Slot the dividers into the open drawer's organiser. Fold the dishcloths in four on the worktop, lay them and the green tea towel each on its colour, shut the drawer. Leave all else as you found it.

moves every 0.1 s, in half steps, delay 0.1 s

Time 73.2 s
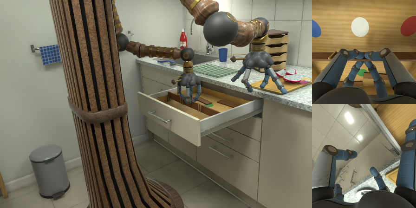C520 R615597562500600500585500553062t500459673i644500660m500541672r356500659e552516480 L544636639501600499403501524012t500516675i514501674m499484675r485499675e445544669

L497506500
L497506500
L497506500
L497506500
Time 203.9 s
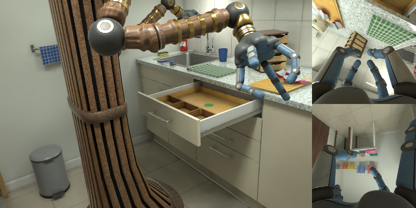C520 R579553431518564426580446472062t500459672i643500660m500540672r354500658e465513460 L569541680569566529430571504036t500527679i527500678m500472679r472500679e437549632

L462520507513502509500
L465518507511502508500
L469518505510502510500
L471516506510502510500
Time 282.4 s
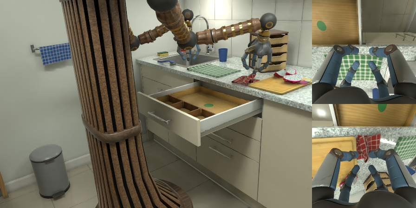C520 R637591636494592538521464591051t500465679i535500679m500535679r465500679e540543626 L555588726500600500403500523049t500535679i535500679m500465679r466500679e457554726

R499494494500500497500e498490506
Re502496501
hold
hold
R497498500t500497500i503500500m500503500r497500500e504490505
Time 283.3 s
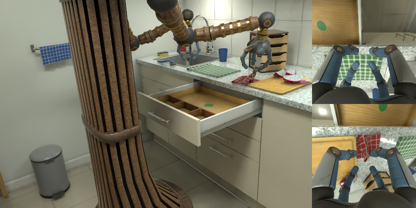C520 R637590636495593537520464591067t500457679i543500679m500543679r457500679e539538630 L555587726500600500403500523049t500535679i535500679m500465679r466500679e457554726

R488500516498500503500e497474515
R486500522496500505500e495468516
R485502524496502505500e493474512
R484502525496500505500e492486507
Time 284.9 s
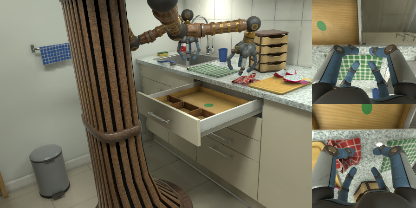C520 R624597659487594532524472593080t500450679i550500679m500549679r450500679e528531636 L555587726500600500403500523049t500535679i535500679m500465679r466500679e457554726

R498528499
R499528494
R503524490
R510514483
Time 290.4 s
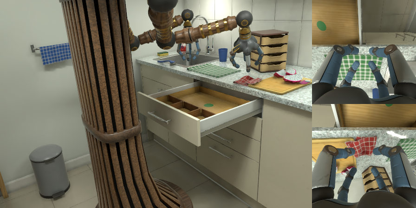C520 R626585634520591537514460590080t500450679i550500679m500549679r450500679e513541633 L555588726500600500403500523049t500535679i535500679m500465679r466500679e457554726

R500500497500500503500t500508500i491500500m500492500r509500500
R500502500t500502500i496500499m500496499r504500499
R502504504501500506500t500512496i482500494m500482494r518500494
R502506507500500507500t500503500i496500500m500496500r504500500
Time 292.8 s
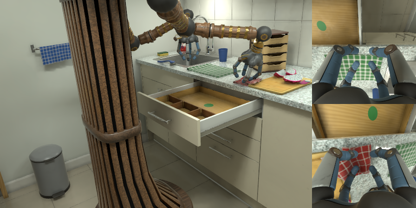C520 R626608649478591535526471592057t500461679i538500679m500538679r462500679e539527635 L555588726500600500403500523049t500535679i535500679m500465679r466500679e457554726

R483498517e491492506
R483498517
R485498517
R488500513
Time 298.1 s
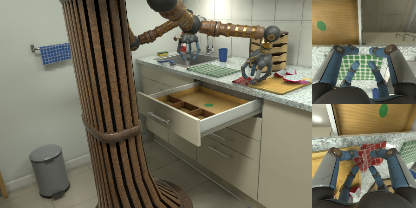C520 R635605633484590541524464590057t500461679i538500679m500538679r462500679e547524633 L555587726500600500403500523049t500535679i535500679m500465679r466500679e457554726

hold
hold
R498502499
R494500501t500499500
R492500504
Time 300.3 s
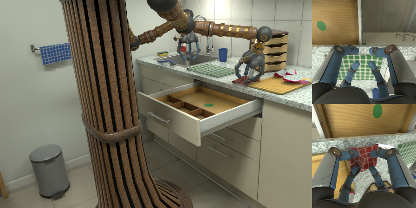C520 R629606641484590541524464590058t500461679i538500679m500538679r462500679e539524636 L555587726500600500403500523049t500535679i535500679m500465679r466500679e457554726

R503498502490500497500t500507497i489500496m500489496r511500496
R505500504485500497500t500509497i486500495m500487495r514500495
R506500505482500497500t500505498i492500497m500492497r508500497
R506500505481502496500t500501500i499500500m500499500r501500500
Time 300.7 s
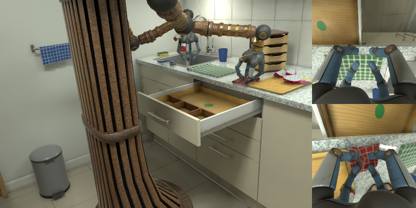C520 R630606642486594532524472593038t500469676i527500675m500527674r473500675e537525636 L555587726500600500403500523049t500535679i535500679m500465679r466500679e457554726

R505500506481502496500t500499501i503500502m500503502r497500502
R504500505482500494500t500497502i505500503m500505503r495500503
R505502504483500493500
R506502505483500490500i503500502m500503502r497500502e490506500
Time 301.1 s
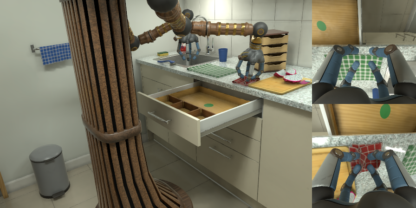C520 R631606643489597519524484596041t500468677i529500676m500529676r471500676e535526636 L555588726500600500403500523049t500535679i535500679m500465679r466500679e457554726

R505502506483500490500t500499501i502500501r498500501
R505502506484500488500i502500501m500502501r498500501
R503508502485500489500
R502510501487500491500
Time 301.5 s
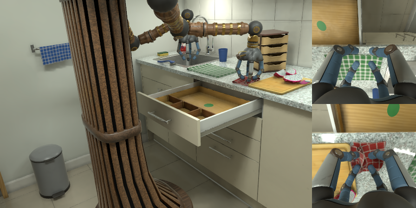C520 R633607644496600506523495597046t500466678i532500678m500532678r469500678e531528636 L555587726500600500403500523049t500535679i535500679m500465679r466500679e457554726

R500512500
R500514497498500499500
R501510496
hold
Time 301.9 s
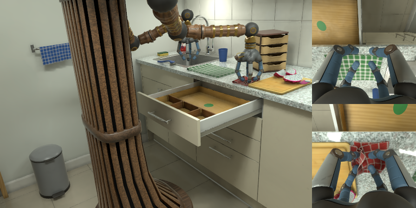C520 R633611644500600500523500597046t500466678i532500678m500532678r468500678e530531635 L555587726500600500403500523049t500535679i535500679m500465679r466500679e457554726

hold
hold
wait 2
Rt500502499i497500499m500497499r502500499
Rt500508497i489500496m500489496r511500496
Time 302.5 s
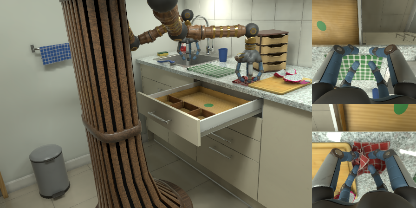C520 R633611645500600500523500597046t500466678i532500678m500532678r468500678e530531635 L555587726500600500403500523049t500535679i535500679m500465679r466500679e457554726

Rt500514494i481500491m500481491r519500491
Rt500514494i480500490m500480490r520500490
Rt500514493i480500489m500480489r520500489
Rt500511495i486500492m500485492r515500492
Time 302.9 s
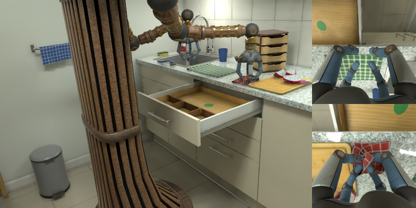C520 R633611644500600500523500597016t500480673i515500670m500515670r485500670e530531635 L555588726500600500403500523049t500535679i535500679m500465679r466500679e457554726

R498498496t500512493i484500490m499482489r518501489
Rt500512494m498481489r518502489
Ri484500491m498482489r517502489
Rt500515491i481500487m498479485r521502485
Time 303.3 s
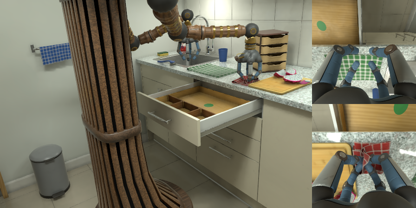C520 R633611644500600500523500597008t500484672i510500669m502512670r489498670e529531635 L555587726500600500403500523049t500535679i535500679m500465679r466500679e457554726

R501500496t500517490i479500485m498477484r523502484
Ri478500484m498476483r523502483
Rr524502483
Rt500517489i477499484m498475482r524501482
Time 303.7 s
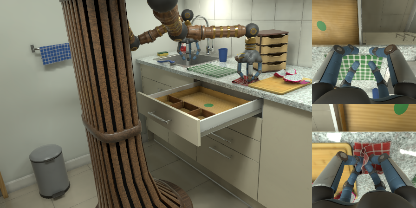C520 R633611644500600500523500597008t500485673i510501670m502512671r489499671e530531635 L555587726500600500403500523049t500535679i535500679m500465679r466500679e457554726

hold
Rt500518489i477500483m498474482r525501482
R499498494498500499500t500518488
Ri476500482m498474481r525501481
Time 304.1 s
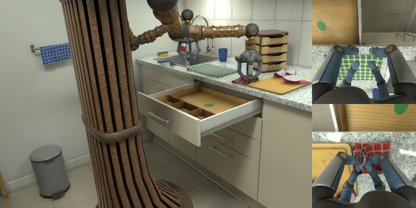C520 R633611644500600500523500597008t500484673i510500671m502512672r489499672e530531635 L555587726500600500403500523049t500535679i535500679m500465679r466500679e457554726

Rt500519487m498473480r526501480
hold
hold
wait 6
R500494497
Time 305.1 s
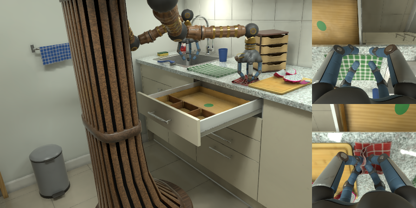C520 R633611644500600499523501597008t500484674i510500671m502512672r489498672e529532635 L555587726500600500403500523049t500535679i535500679m500465679r466500679e457554726

R500488497
R499478502
R498472503503498500500
R495468506e497482508
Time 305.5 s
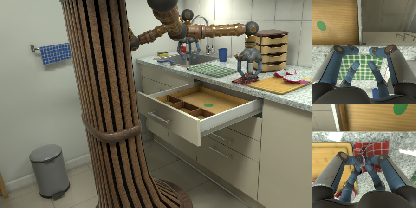C520 R633608644500600500523500597008t500484674i510500671m502512672r489498672e529531635 L555588726500600500403500523049t500535679i535500679m500465679r466500679e457554726

R492468507502500497500e493482510
R491468508505500494500
R488470509506500492500
R486470509507500490500
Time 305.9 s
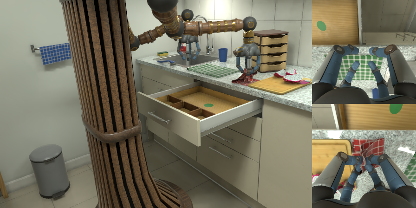C520 R632601647504600503522496597008t500484674i510500671m502512672r489498672e526528637 L555588726500600500403500523049t500535679i535500679m500465679r466500679e457554726

R485472511505500489500
R485474514505500489500
R483476517507500490500
R481476516507500490500e465494504
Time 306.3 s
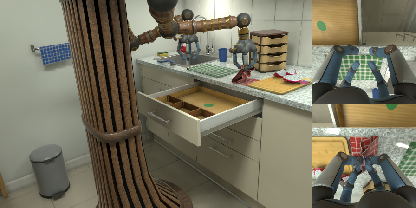C520 R629595650512599508522490597008t500484674i510500671m502512672r489498672e518527639 L555587726500600500403500523049t500535679i535500679m500465679r466500679e457554726

R482478514504500491500e468494504
R483484513505500494500
R490490507
R496496502501500498500
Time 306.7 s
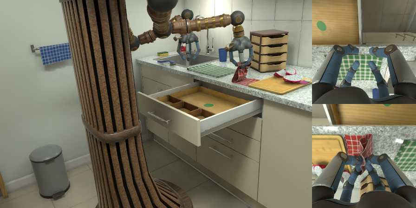C520 R626591654517598511521485597008t500484674i510500671m502512672r489498672e510527639 L555587726500600500403500523049t500535679i535500679m500465679r466500679e457554726

R500498497
hold
hold
R498494496501500498500
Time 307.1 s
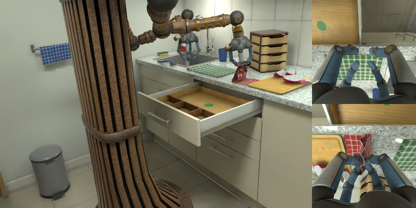C520 R626591654518598511521485597008t500484674i510500671m502512672r489498672e509527639 L555587726500600500403500523049t500535679i535500679m500465679r466500679e457554726

R498490496502502497500
R499482494504502495500
R499474494505502496500
R500464493508504493500
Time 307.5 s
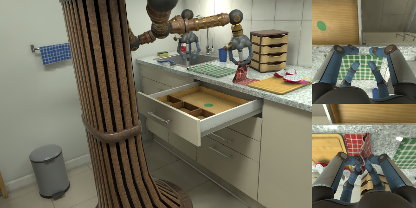C520 R626588654520597513521483596008t500484674i510500671m502512672r489498672e507527639 L555587726500600500403500523049t500535679i535500679m500465679r466500679e457554726

R500456490508506489500e480488503
R498450489509506487500
R495448489512508487500
R496446485513510485500
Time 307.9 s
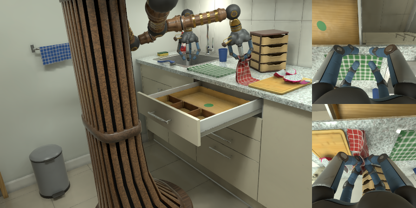C520 R626579653529594518524474594008t500484674i510500671m502512672r489498672e502524640 L555587726500600500403500523049t500535679i535500679m500465679r466500679e457554726

R495446484515512486500e466490500
R493446482517514487500e467484501
R491448481518516489500e467484501
R488452479519518491500
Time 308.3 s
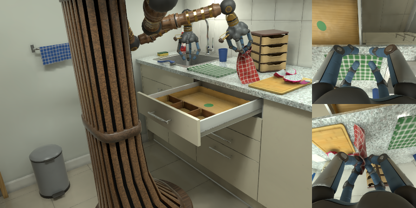C520 R625567650541588526529461587008t500484674i510500671m502512672r489498672e495522640 L555587726500600500403500523049t500535679i535500679m500465679r466500679e457554726

R485456479519518491500
R484466481517518490500
R485478484519518491500
R485486487518520499500
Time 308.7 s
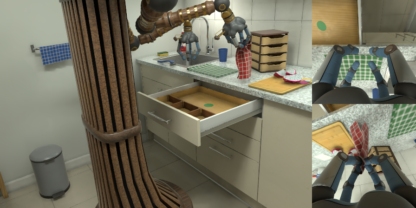C520 R622558647550580532537447576008t500484674i510500671m502512672r489498672e486520639 L555587726500600500403500523049t500535679i535500679m500465679r466500679e457554726

R485492489516520505500
R486494492516520505500e479474502
R483496493516520505500e478478499
R482494494517520507500e484498495
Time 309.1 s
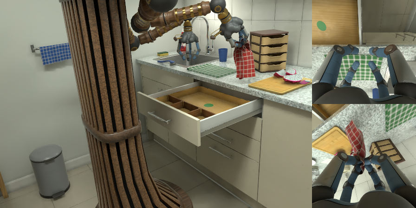C520 R619556645554577534549438562008t500484674i509500671m502512672r489498672e480517638 L555588726500600500403500523049t500535679i535500679m500465679r466500679e457554726

R482494494517520507500e485520489
R482496497517520507500e483516490
R482496497517520507500e483514490
R482496497515520506500e479518487
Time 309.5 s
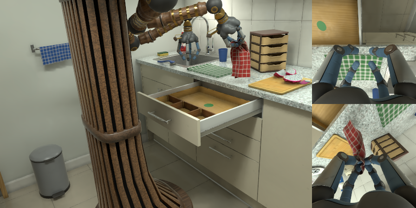C520 R615555645555575536561434544008t500484674i509500671m502512672r490498672e476518636 L555587726500600500403500523049t500535679i535500679m500465679r466500679e457554726

R480498497516520505500e475510487
R480498497518520506500e474494491
R478496499517518507500e475504489
R478496499517518507500e479520485
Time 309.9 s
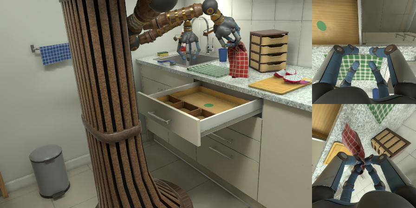C520 R611555645557573537570433526008t500484674i509501671m502512672r490498672e470520634 L555587726500600500403500523049t500535679i535500679m500465679r466500679e457554726

R478498499518520506500e473508485
R478500496518520506500e468492489
R475498497515520506500e471498486
R475500497514520508500e472502484
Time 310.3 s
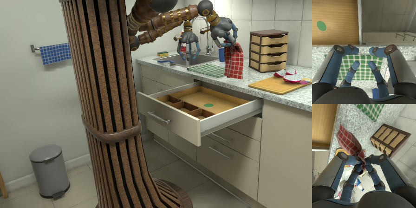C520 R606555646560571537576435504008t500484674i509501671m502512672r490498672e462521630 L555588726500600500403500523049t500535679i535500679m500465679r466500679e458554726

R475502497516520509500e472504484
R474508495516520509500e472498484
R471514496516518509500e468488486
R471516496516516509500e469484488
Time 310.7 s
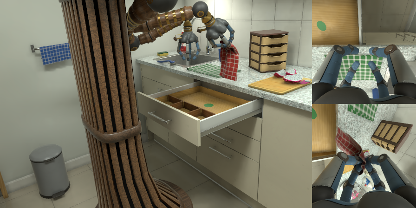C520 R600557646560571537579441485008t500484674i509501671m502512672r490498672e455521626 L555588726500600500403500523049t500535679i535500679m500465679r466500679e458554726

R474518495514516508500e473502483
R476516495511514508500e477506483
R479516495510512507500e479498487
R482512497506508505500e483490493
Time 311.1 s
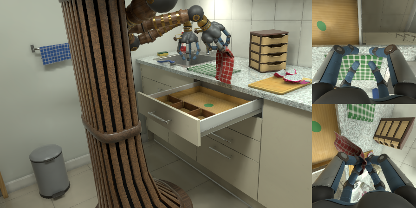C520 R595561645560571537580447471008t500484674i509501671m502512672r490498672e449520622 L555587726500600500403500523049t500535679i535500679m500465679r466500679e458554726

R488510496505506504500
R492504497505504504500
R495502496
R497500498500502500500
